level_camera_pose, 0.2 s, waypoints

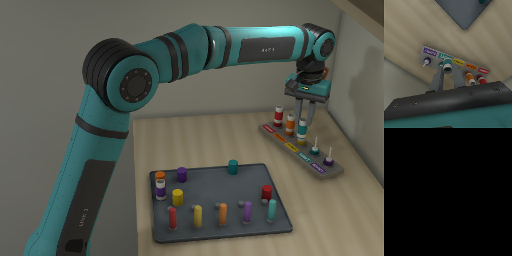R 307 681 1200, 0 100 -1, -87 0 49, 21. Camera 823, 0 51 86, 100 0 0
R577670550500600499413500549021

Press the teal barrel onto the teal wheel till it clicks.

R588670554500600500411499546016
